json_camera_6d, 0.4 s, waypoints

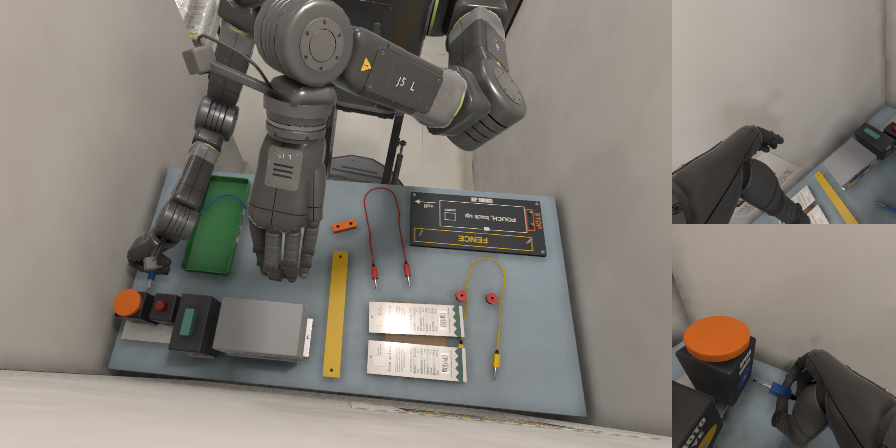R -455 122 963, -4 68 73, -99 -13 7, 3, tips 18 33 106, 18 58 108, 6 45 63, -10 43 56, -22 42 51. L -66 3 483, 1 40 92, 23 -90 38, 96, tips 15 12 123, 21 -106 124, 4 -106 125, -13 -107 122, -28 -104 102. Base. Camera 971, -1 -39 -92
{"right": {"position": [-0.455, 0.122, 0.963], "rotation": [-0.141, 0.723, -0.677, -0.989, -0.130, 0.067], "gripper": 0.003, "thumb": [0.018, 0.033, 0.106], "index": [0.018, 0.058, 0.108], "middle": [0.006, 0.045, 0.063], "ring": [-0.010, 0.043, 0.056], "little": [-0.022, 0.042, 0.051]}, "left": {"position": [-0.066, 0.003, 0.483], "rotation": [-0.974, -0.203, 0.101, 0.227, -0.895, 0.384], "gripper": 0.096, "thumb": [0.015, 0.012, 0.123], "index": [0.021, -0.106, 0.124], "middle": [0.004, -0.106, 0.125], "ring": [-0.013, -0.107, 0.122], "little": [-0.028, -0.104, 0.102]}, "base": [0.000, 0.000, 0.000]}

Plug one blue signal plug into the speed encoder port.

{"right": {"position": [-0.455, 0.129, 0.960], "rotation": [-0.141, 0.724, -0.675, -0.989, -0.129, 0.068], "gripper": 0.000, "thumb": [0.018, 0.034, 0.105], "index": [0.019, 0.054, 0.106], "middle": [0.006, 0.045, 0.063], "ring": [-0.010, 0.042, 0.057], "little": [-0.022, 0.041, 0.051]}, "left": {"position": [-0.066, 0.003, 0.483], "rotation": [-0.974, -0.205, 0.101, 0.228, -0.896, 0.380], "gripper": 0.096, "thumb": [0.015, 0.012, 0.123], "index": [0.021, -0.106, 0.124], "middle": [0.004, -0.106, 0.125], "ring": [-0.013, -0.107, 0.122], "little": [-0.028, -0.104, 0.102]}, "base": [0.000, 0.000, 0.000]}
